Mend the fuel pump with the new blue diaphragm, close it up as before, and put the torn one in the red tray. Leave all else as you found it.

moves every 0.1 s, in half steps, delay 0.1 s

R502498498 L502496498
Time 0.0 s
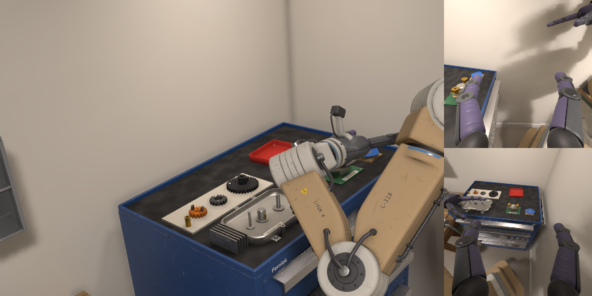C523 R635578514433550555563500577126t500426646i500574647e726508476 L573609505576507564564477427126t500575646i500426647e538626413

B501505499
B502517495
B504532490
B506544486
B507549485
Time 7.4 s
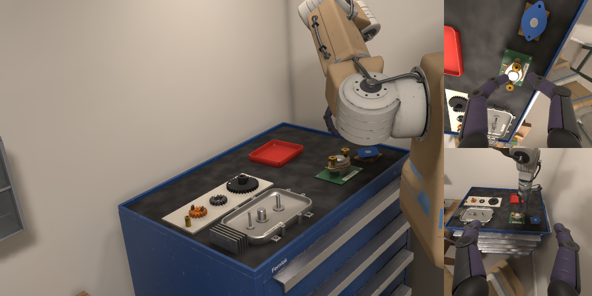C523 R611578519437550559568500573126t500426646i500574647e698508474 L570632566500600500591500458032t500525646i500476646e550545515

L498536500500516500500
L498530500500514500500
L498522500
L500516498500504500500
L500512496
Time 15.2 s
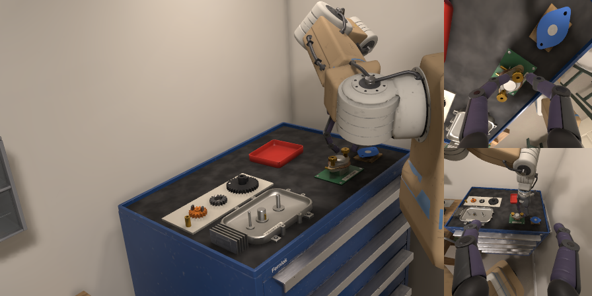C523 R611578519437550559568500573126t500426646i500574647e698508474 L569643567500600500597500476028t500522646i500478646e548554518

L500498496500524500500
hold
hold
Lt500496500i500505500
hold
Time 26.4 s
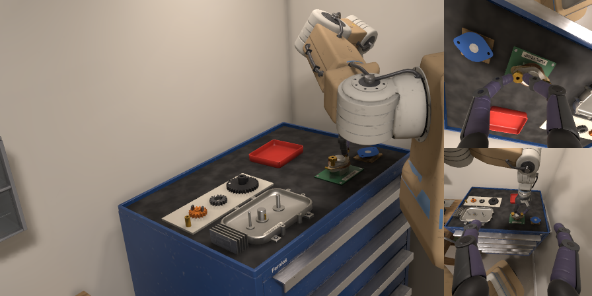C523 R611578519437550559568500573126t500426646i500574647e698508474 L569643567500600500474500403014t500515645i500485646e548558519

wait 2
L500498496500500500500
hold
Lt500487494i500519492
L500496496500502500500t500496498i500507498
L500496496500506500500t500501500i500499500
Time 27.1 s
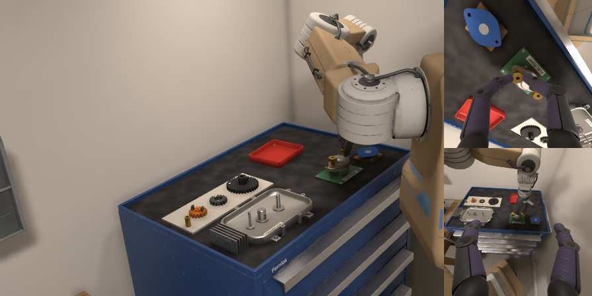C523 R611578519437550559568500573126t500426646i500574647e698508474 L569643567500600500506500400014t500516645i500485646e547560519

L500496496500520500500t500503500i500497500
L500496496500540500500t500504500i500496500
L500496496500572500500e506482496
L502496496500600500500
L500496496500614500500t500501500i500498500
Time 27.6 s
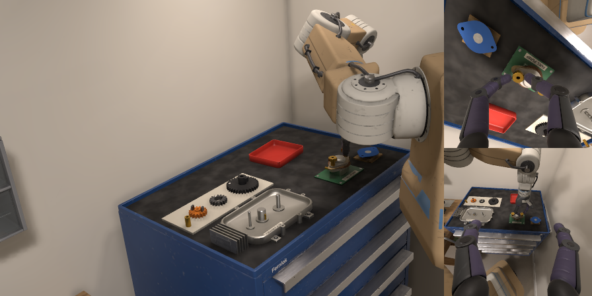C523 R611578519437550559568500573126t500426646i500574647e698508474 L569642567500600500476500403023t500520646i500481646e547558519

L500496496500616500500t500501500e508498500
L500496496500618500500
L500498496500618500500t500501500e502502500
L500498496500618500500i500499500e504508502
L500498496500618500500
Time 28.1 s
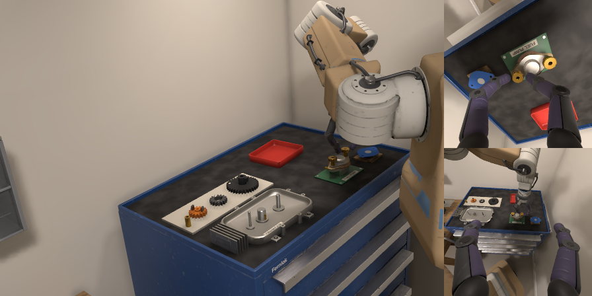C523 R611578519437550559568500573126t500426646i500574647e698508474 L569642567500600500404500473026t500522646i500479646e548555518

L502498496500620502500e504504500
L500496496502620502500e506506502
L500496496500620500500
L500498496500616500500e508504502
L500498496500618502500e506508502
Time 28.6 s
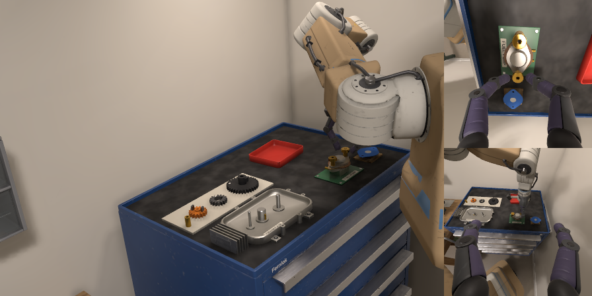C523 R611578519437550559568500573126t500426646i500574647e698508474 L569642567500600500430500572027t500522646i500478646e548555518

L500498496500616500500
L502496496500620500500e504502500
L500496496500618500500e506508502
L500498498500618500500e506508502
L500498496500618500500e506506502
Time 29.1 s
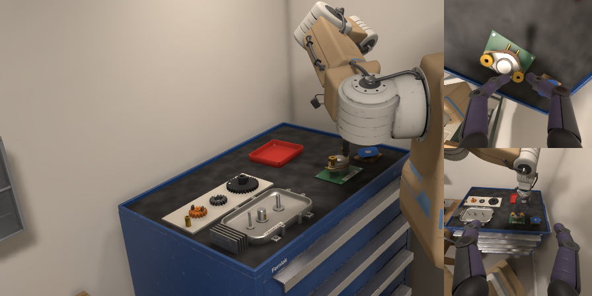C523 R611578519437550559568500573126t500426646i500574647e698508474 L569642567500600500530500595027t500522646i500478646e548555518

L502498496502618500500e504504502
L502498496502616500500e504500500
L500498496500616502500e506502500
L500498496500618502500e508502500
L500498496500618500500
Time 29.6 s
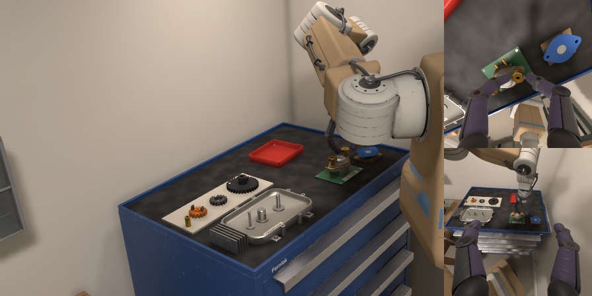C523 R611578519437550559568500573126t500426646i500574647e698508474 L569642567500600500598500519027t500522646i500478646e548555518

L500498496500610500500
L500496498500570500500
L500498496500526500500
hold
hold
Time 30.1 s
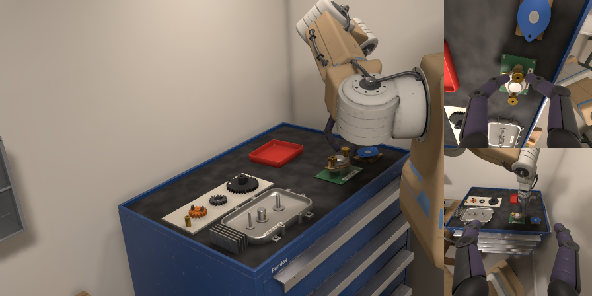C523 R611578519437550559568500573126t500426646i500574647e698508474 L569643567500600500585500447027t500522646i500478646e549552518

Lt500496500i500504500
hold
hold
Lt500496500i500504500
Li500504500
Lt500501500i500504500
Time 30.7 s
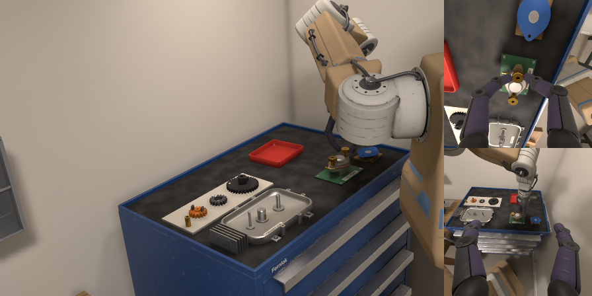C523 R611578519437550559568500573126t500426646i500574647e698508474 L569643567500600500585500447019t500518646i500482646e549552518

Lt500497499i500505498
Lt500490496i500515494
Lt500483493i500523489
Lt500482492i500524488
L502496496500496500500i500525488
L502496496500480500500
L502496498500458500500
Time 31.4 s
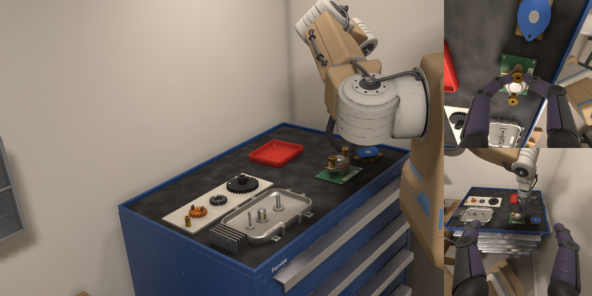C523 R611578519437550559568500573126t500426646i500574647e698508474 L569643567500600500585500448014t500516645i500485646e549552518

L500496498500426500500
L500496496502400500500
L500496496502386500500
L500496496500382500500
L500496498500382500500
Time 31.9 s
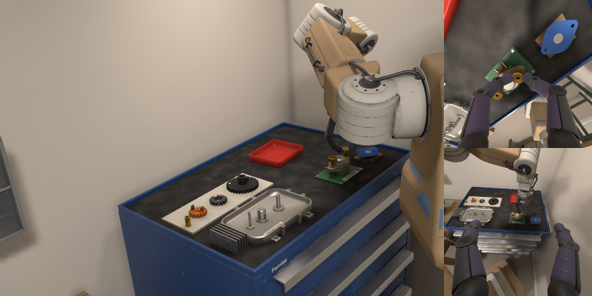C523 R611578519437550559568500573126t500426646i500574647e698508474 L569643567500600501599500516014t500516645i500485646e547556519

L500496496500382500500e506510502
L500496496500384500500
L500496496500384500500e506500500
L500496496500382500500
L500496496500384500500e506500500
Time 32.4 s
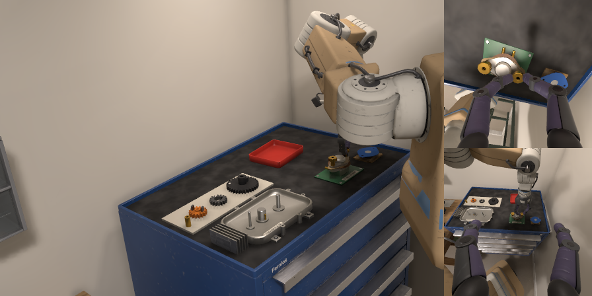C523 R611578519437550559568500573126t500426646i500574647e698508474 L569643567500600500532500595014t500516645i500485646e547559519

L500496496500380500500
L500496496500382500500e506500500
L500496496500380500500e508500500
L500496496500382500500e508500500
L500496496500382500500e504504500
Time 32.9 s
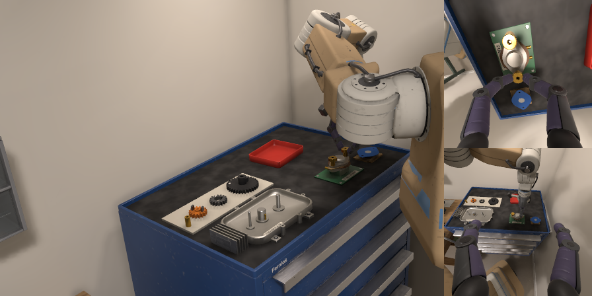C523 R611578519437550559568500573126t500426646i500574647e698508474 L569643567500600500433500574014t500516645i500485646e548559519

L500496494500382500500e504502500
L500496494500382500500e504502500
L500496496500380500500e504502500
L500496496500382500500e504502500
L500496496500382500500
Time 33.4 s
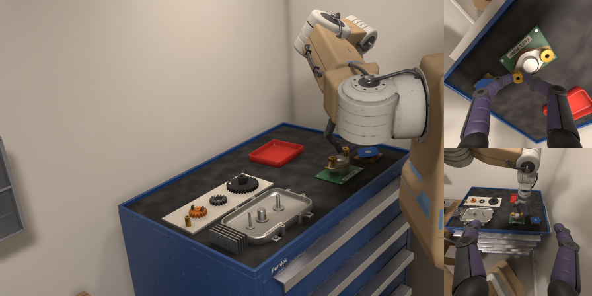C523 R611578519437550559568500573126t500426646i500574647e698508474 L569643567500600500403500476014t500516645i500485646e548559519

L502496496500382500500e504502500
L502496494500384500500e504500500
L502496496502380500500e504498500
L500496496500390500500
L500496496500430500500
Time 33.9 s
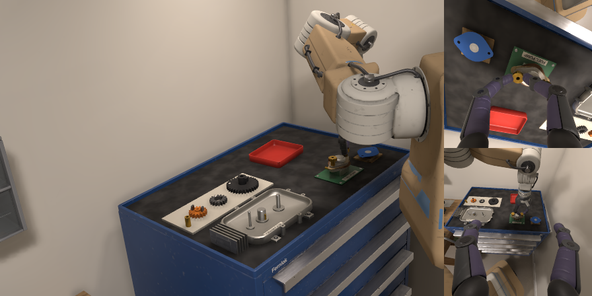C523 R611578519437550559568500573126t500426646i500574647e698508474 L569643567500600500475500403014t500516645i500485646e548559519

hold
hold
L502496496500500500500
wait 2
Lt500487495i500518492
L502496496502504500500t500495499i500507498
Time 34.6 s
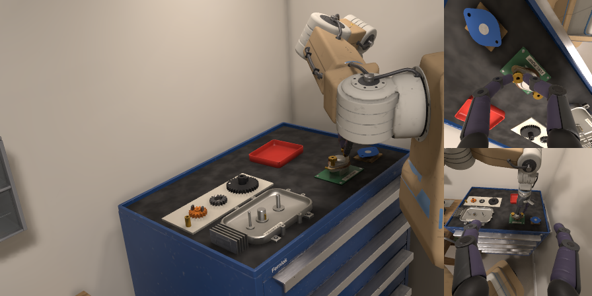C523 R611578519437550559568500573126t500426646i500574647e698507474 L569643567500600500506500400014t500516645i500485646e548560519

L502496496502520500500t500501500i500499500
L500496496500540500500t500503500i500497500
L500496496500572500500t500503500i500496500e506482496
L502496496500600500500
L500496494500616500500
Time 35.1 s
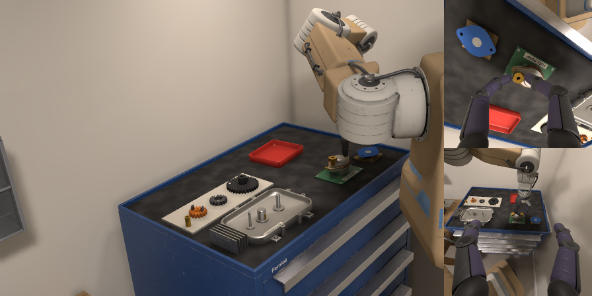C523 R611578519437550559568500573126t500426646i500574647e698508474 L569642567500600500466500406022t500520646i500481646e547558519

L500496496500616500500t500502500i500498500
L498496496500618500500e508500500
L500496496500620500500t500502500e506508502
L500498496500618500500i500499500
L500498496500618502500e508506502
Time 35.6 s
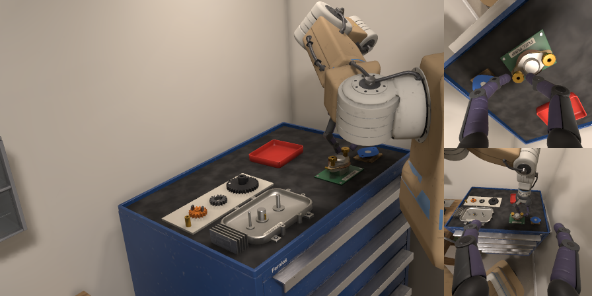C523 R611578519437550559568500573126t500426646i500574647e698508474 L569642567501600500401501484026t500522646i500479646e548555518

L500496496502616502500
L500498496500620500500e506506502
L500498496500616500500
L502498498500620500500e508508502
L500496496500620500500e506508502
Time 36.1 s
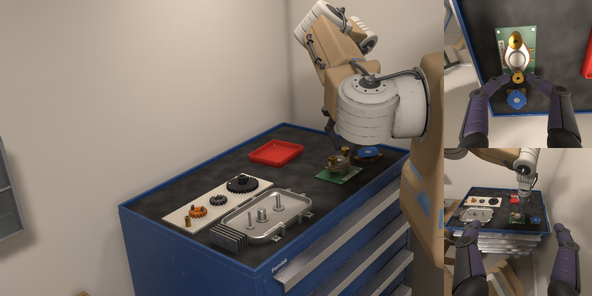C523 R611578519437550559568500573126t500426646i500574647e698508474 L569642567500600500438500579027t500522646i500479646e548554518

L500496496500620500500e504508502
L500496496502616502500e504506502
L500498496502618502500
L500498496500618500500e508506502
L500498496500618500500
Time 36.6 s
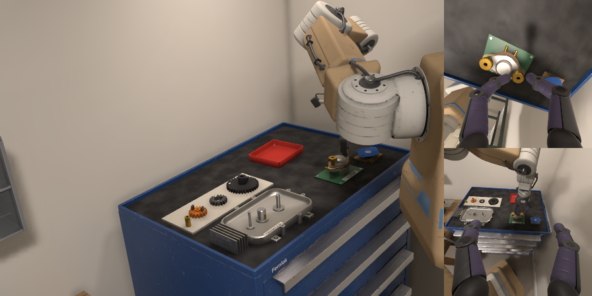C523 R611578519437550559568500573126t500426646i500574647e698508474 L569642567500600500541500591027t500522646i500479646e548555518

L500498496500616500500e506506502
L500498496500616500500e506506502
L502498496500620500500e506506502
L500498496500616500500e508506502
L500498496500618500500
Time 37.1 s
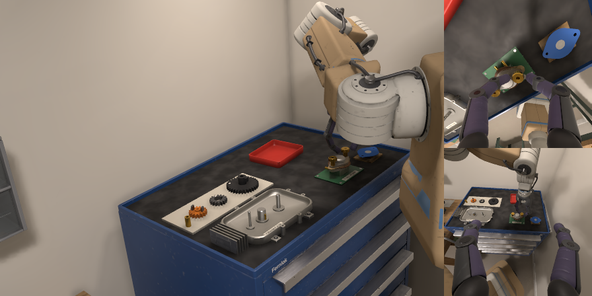C523 R611578519437550559568500573126t500426646i500574647e698508474 L569642567500600500600500508027t500522646i500479646e548555518

L500498496500610500500
L500498496502570500500
L502498496502528500500
hold
L500496498
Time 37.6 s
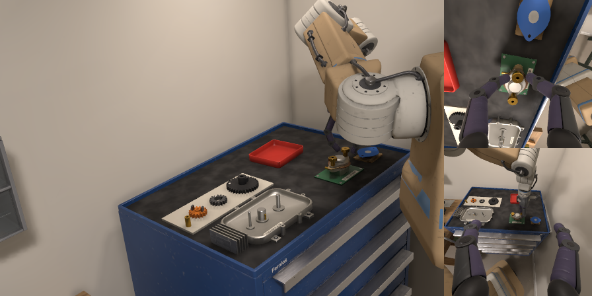C523 R611578519437550559568500573126t500426646i500574647e698508474 L569643567500600501585500447027t500522646i500479646e548553518

Lt500495500i500504500
hold
hold
Lt500495500i500504500
Lt500501500i500504500
Lt500501500i500501500
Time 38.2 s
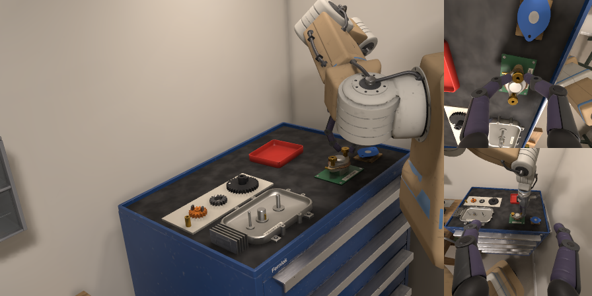C523 R611578519437550559568500573126t500426646i500574647e698508474 L569643567500600501585500447018t500517646i500482646e548553518

Lt500495498i500506498
Lt500489496i500513495
L500496496500496500500t500485494i500518492
L500496498500480500500t500487495
L500496498500460500500t500487495i500518492
L500496496500428500500
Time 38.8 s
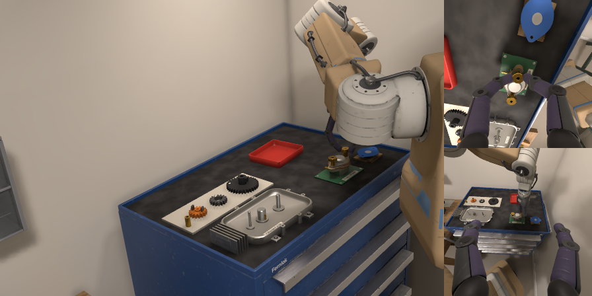C523 R611578519437550559568500573126t500426646i500574647e698508474 L569643567500600500590500456015t500516646i500485646e548553518

L500496496500398500500i500517493
L500496498500386500500
L500496498500382500500
L500496496500380500500
L500496496500380500500e508510502
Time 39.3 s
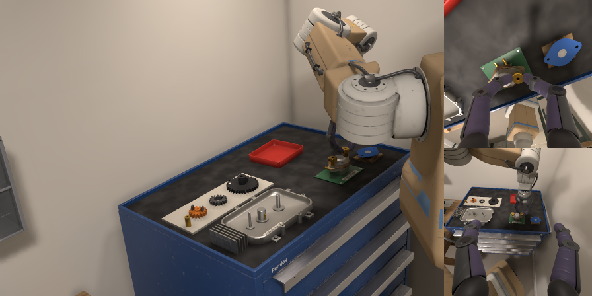C523 R611578519437550559568500573126t500426646i500574647e698508474 L569643567500600500588500547015t500516646i500484646e547558519

L500498496500384500500e510500500
L500496496500384500500
L500496496500382500500e506500500
L500498496500382500500
L500496496500382500500e508498500
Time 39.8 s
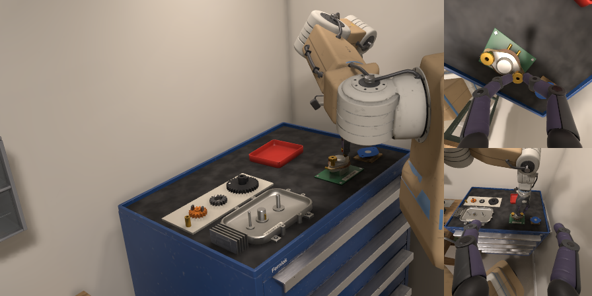C523 R611578519437550559568500573126t500426646i500574647e698508474 L569643567500600500501500600015t500516646i500484646e547559519

L500496496500382500500
L500496496500382500500e506500500
L500498496500382500500
L500496496500382500500e506500500
L500496496500382500500e506500500
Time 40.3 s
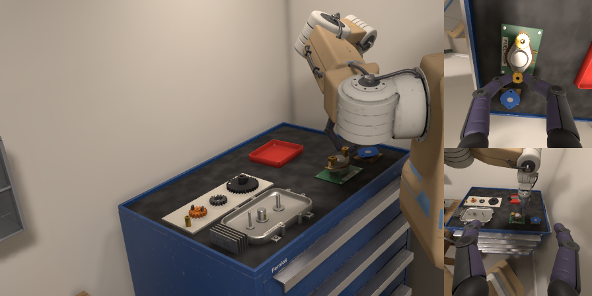C523 R611578519437550559568500573126t500426646i500574647e698508474 L569643567500600500412500548015t500515646i500484646e548559519

L500496496500382500500e506500500
L500498496500384500500e506502500
L500496496500382500500e506502500
L500496496500382500500e504502500
L500496496500382500500e504500500
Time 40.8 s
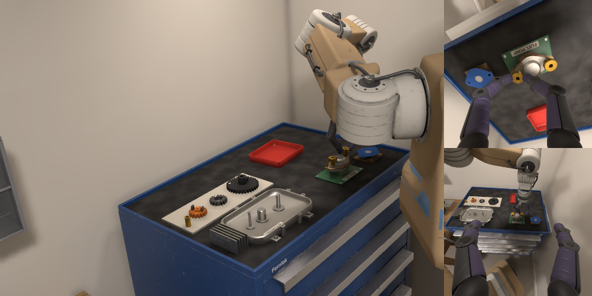C523 R611578519437550559568500573126t500426646i500574647e698508474 L569642567500600500415500447015t500515646i500484646e548559519

L500498496500380500500
L502498496502382500500e506506502
L500498496500390500500
L500492496500430500500e506500500
L500488496500472500500e504492498
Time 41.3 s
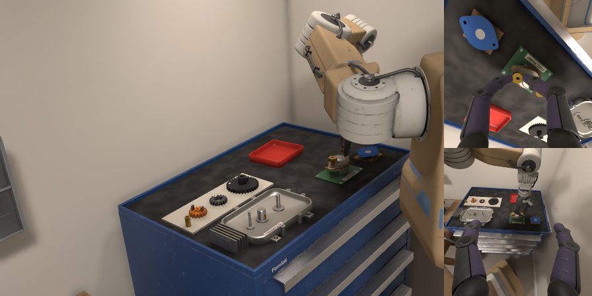C523 R611578519437550559568500573126t500426646i500574647e698507474 L569642567500600500501500400015t500516646i500484646e548559519

L500482496e504484496
L500482496
L502480496
L502480496
L500484496
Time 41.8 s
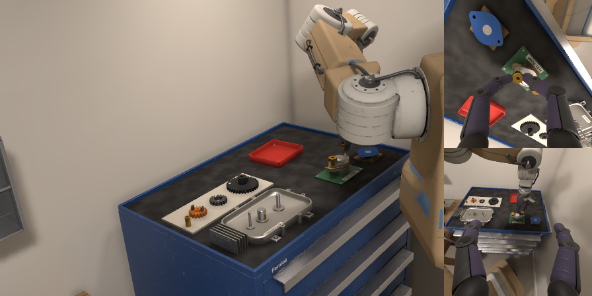C523 R611578519437550559568500573126t500426646i500574647e698508474 L569638568500600500506500400015t500515646i500484646e548556519

hold
hold
hold
L504498490500524500500
L509498484500552500500
L513498481500578500500
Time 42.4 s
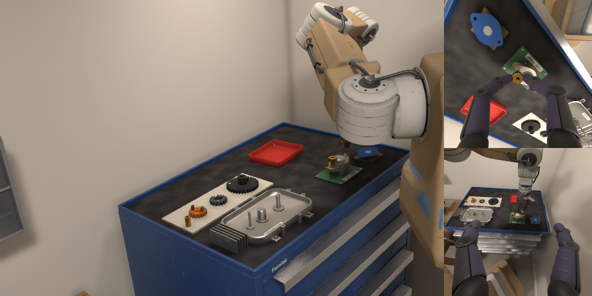C523 R611578519437550559568500573126t500426646i500574647e698508474 L570637567500600500500500400015t500515646i500484646e548555518

L515498479500594500500
L517496477500602500500e500474492
L517496475500602500500e500480494
L517498477500604500500e500490496
L515500479500604498500e500498500
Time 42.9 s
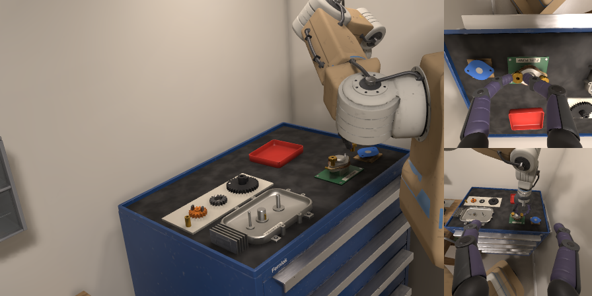C523 R611578519437550559568500573126t500426646i500574647e698507474 L573637562500600500425500433015t500515646i500484646e547549517

L515502481500606500500e502496498
L515504481500606500500e504500500
L513508481500604500500e504504502
L511510482500602500500e502504502
L511512484500606500500e506504502
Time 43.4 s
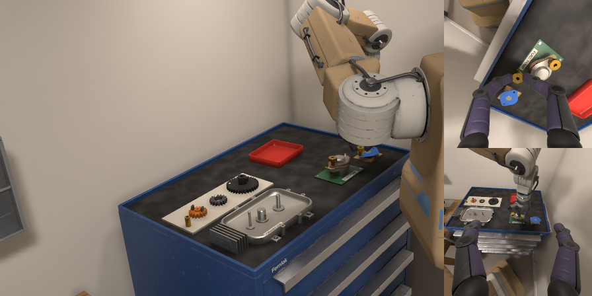C523 R611578519437550559568500573126t500426646i500574647e698508474 L577639558500600500402500522015t500515646i500484646e546548516

L511514486500606500500e508508504
L511516486500606500500e506516506
L509518488500606500500e506512504
L507520488500604500500e506512504
L509520488502604500500e506516506
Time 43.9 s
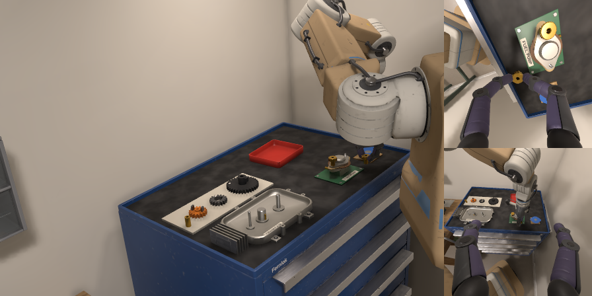C523 R611578519437550559568500573126t500426646i500574647e698508474 L580644555500600500463500593015t500515646i500484646e546550517

L507520488502604500500e504518506
L506520490500596500500e504514504
L504520492500564500500e504520506
L504518494500526500500e502522506
L500516498
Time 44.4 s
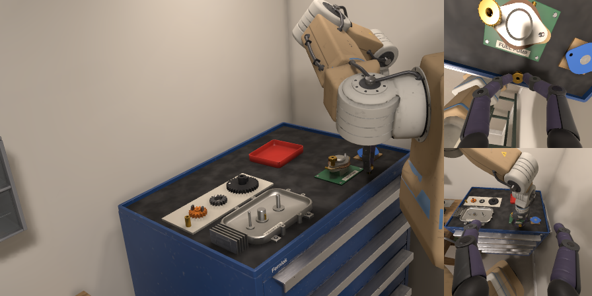C523 R611578519437550559568500573126t500426646i500574647e698508474 L581650553500600500544500590015t500515646i500484646e547554518

L500514498
hold
L500500496
hold
hold
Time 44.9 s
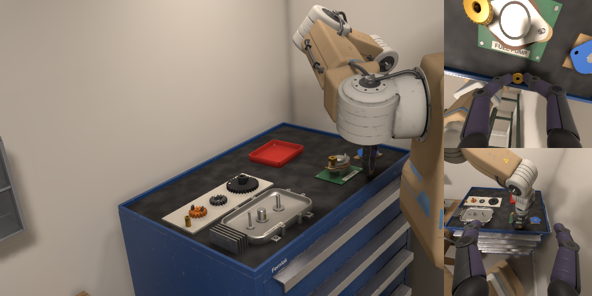C523 R611578519437550559568500573126t500426646i500574647e698508474 L582653553500600500546500589015t500515646i500484646e547556519

Lt500494498i500509497
Lt500501500i500501500
Lt500502500i500498500
Lt500504500i500496500
Lt500506500i500494500
Lt500506500i500494500
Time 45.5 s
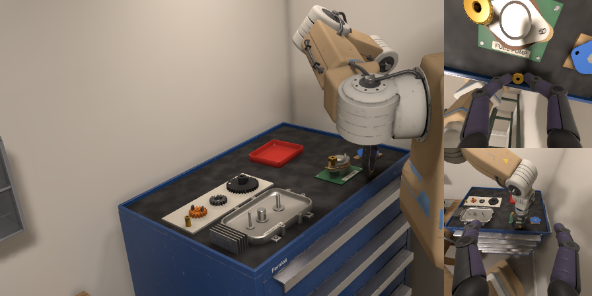C523 R611578519437550559568500573126t500426646i500574647e698508474 L581653553500600500546500589020t500518646i500482646e547557519

Li500496500
hold
hold
hold
L500490498
L498476498500502500500
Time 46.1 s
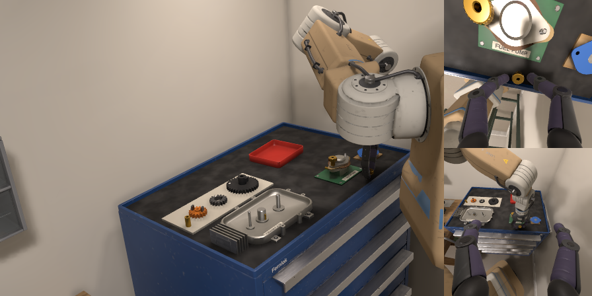C523 R611578519437550559568500573126t500426646i500574647e698508474 L581653553500600500546500589031t500524646i500476646e547557519

L492462498500524500500
L484450499500562500500
L476446501500588500500e487464487
L470448503500598500500e478474489
L464458504500600500500e476484491
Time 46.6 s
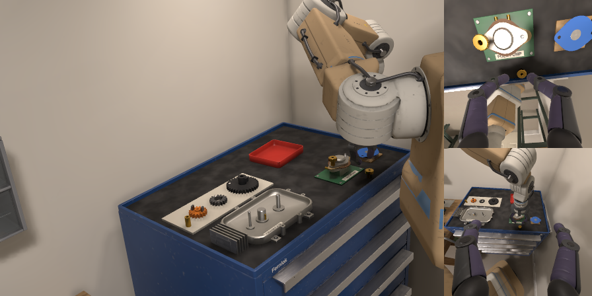C523 R611578519437550559568500573126t500426646i500574647e698508474 L577642553500600500582500558031t500524646i500476646e544549516

L456468504500600500500e474488491
L448478506500602502500e470496493
L444490505500602502500e468504495
L446500506500598500500e472504495
L456508506500586500500e482502495
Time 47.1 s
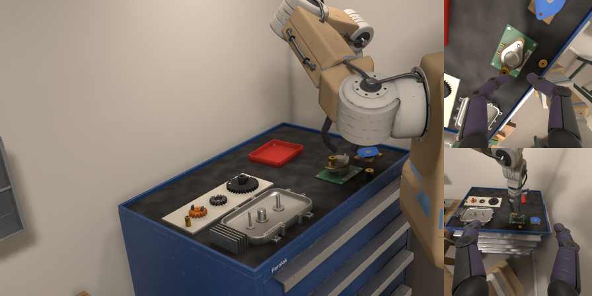C523 R611578519437550559568500573126t500426646i500574647e698508474 L564637555500600500595500470031t500524646i500476646e535546514

L470512503500564500500
L486516499500534500500
L498518498
L502516498502502502500
L502512496
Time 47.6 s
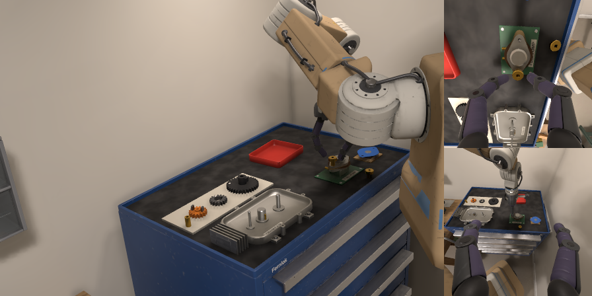C523 R611578519437550559568500573126t500426646i500574647e698508474 L559642557500600500577500436031t500524646i500476646e532548513

L502504496500500500500
hold
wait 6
L502498498t500496500i500504500
L502498500
Lt500496500
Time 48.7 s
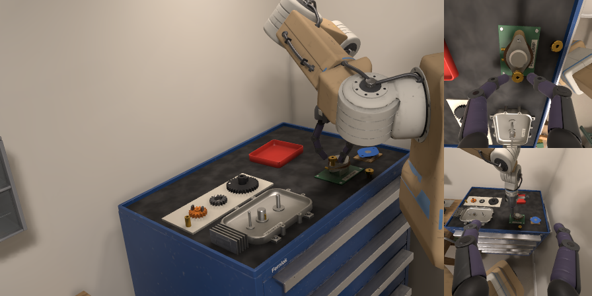C523 R611578519437550559568500573126t500426646i500574647e698508474 L559643556500600500577500436030t500523646i500477646e532549514

Lt500496500i500504500
Lt500496500i500504500
Lt500496500
Lt500501500i500504500
Lt500495498i500507498
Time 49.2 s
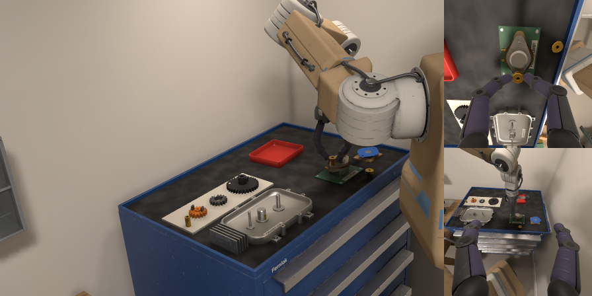C523 R611578519437550559568500573126t500426646i500574647e698508474 L559643557500600500577500436019t500518646i500483647e533549514

Lt500483493i500524489
Lt500472485i500537477
L502496496500490500500t500470483i500540473
L502496496500472500500t500470483i500540474
L502496498500442500500t500471484
L502494498500410500500
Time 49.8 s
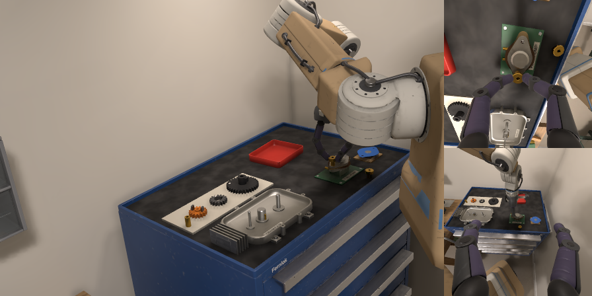C523 R611578519437550559568500573126t500426646i500574647e698508474 L559643557500600500585500448013t500515645i500485645e532549514

L500494496500390500500
L500496498502382500500
L502496496500384500500
L502494496500382500500
L502496496500384500500e504508504
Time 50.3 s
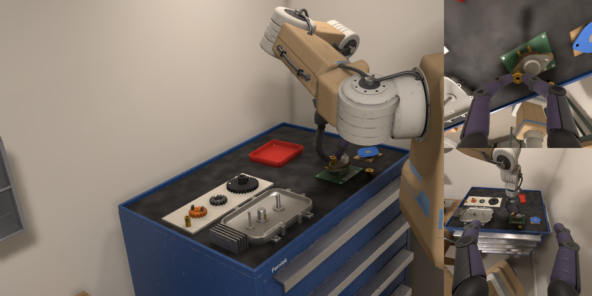C523 R611578519437550559568500573126t500426646i500574647e698508474 L559643557500600500590500544013t500515645i500485645e530554515

L502496496500382500500
L502494496500382500500e506500502
L502496496500382500500e508498502
L502496496500380500500e508498502
L502496496500380500500e508498502
